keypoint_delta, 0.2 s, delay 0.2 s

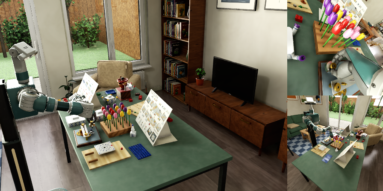R -446 942 1782, -1 100 1, 97 1 -23, 17, tips 12 29 124, 23 62 124, 6 61 124, -9 40 60, -22 40 54. Base. Camera 1787, -1 38 92, 100 4 0

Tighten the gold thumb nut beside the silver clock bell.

R502499501500500468498500529t502500500i500502501m501501500r500500500l500500501 B500500500
